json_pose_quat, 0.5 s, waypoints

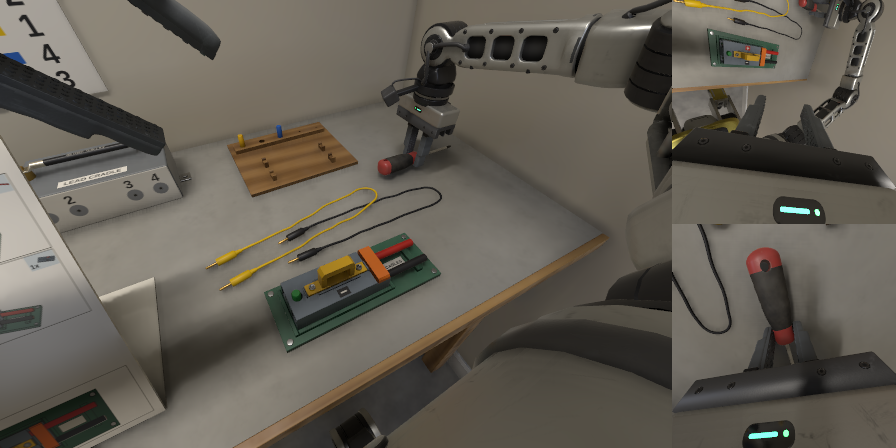R 476 -446 24, 0 7 -100, 100 0 0, 26. L 285 -40 316, -4 -70 -71, -4 -71 71, 50. Base. Head -30 47. Camera 109 -40 374, 59 -34 -73, -50 -86 0
{"right": {"position": [0.476, -0.446, 0.024], "rotation": [0.022, -0.708, -0.706, -0.024], "gripper": 0.026}, "left": {"position": [0.285, -0.040, 0.316], "rotation": [0.382, 0.924, -0.025, -0.012], "gripper": 0.050}, "base": [0.000, 0.000, 0.000], "head": [-0.528, 0.822]}

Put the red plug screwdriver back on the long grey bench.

{"right": {"position": [0.476, -0.446, 0.015], "rotation": [0.023, -0.709, -0.705, -0.023], "gripper": 0.017}, "left": {"position": [0.286, -0.040, 0.316]}, "head": [-0.528, 0.821]}
